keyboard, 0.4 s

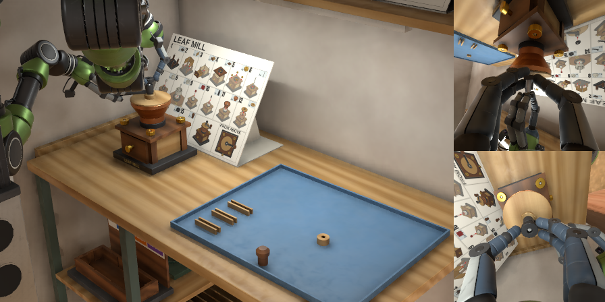R -227 641 1784, -4 100 -3, -83 -5 -56, 25, tips 0 -22 144, 12 19 146, -12 21 146. L -307 682 1779, 82 57 2, -2 0 100, 5, tips 0 13 145, 12 -8 146, -12 -10 146. Base. Camera 880, -1 44 90, 100 3 0

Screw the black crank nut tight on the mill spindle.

R> a1 f2 w1 q24 x9 thumb 0 8 -2 index 0 -3 -1 middle 0 -4 -1 L> x5
